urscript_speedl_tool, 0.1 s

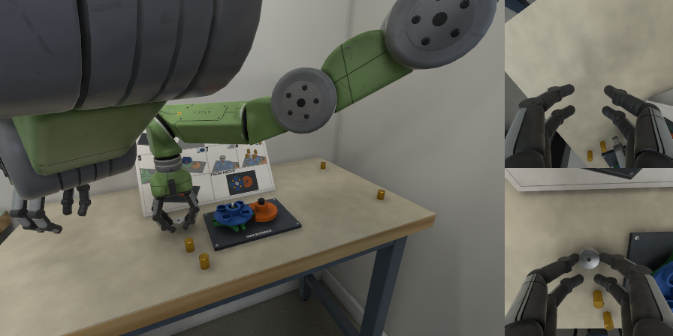R -199 341 499, -1 100 0, 94 1 35, 27, tips 18 -21 148, 18 23 147, -18 15 145, -18 -16 145. L -404 261 410, 0 100 0, 14 0 99, 43, tips 18 30 146, 18 -30 146, -18 -30 146, -18 30 146. Base. Camera 1183, -1 37 93, 100 3 0

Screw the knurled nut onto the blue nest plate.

speedl(in_tool([-0.044, 0.136, -0.126, 0.00, 0.00, 0.00]), a=5) # right
rq_move(230) # right
set_thumb([0.000, 0.000, 0.000]) # right
set_index([0.000, 0.012, 0.005]) # right
set_middle([0.000, 0.012, 0.001]) # right
set_ring([0.000, -0.012, 0.000]) # right
speedl(in_tool([0.000, 0.000, 0.000, 0.00, 0.00, 0.00]), a=5) # left
rq_move(166) # left
set_thumb([0.000, 0.000, 0.000]) # left
set_index([0.000, 0.000, 0.000]) # left
set_middle([0.000, 0.000, 0.000]) # left
set_ring([0.000, 0.000, 0.000]) # left
set_base([0.000, 0.000, 0.00])
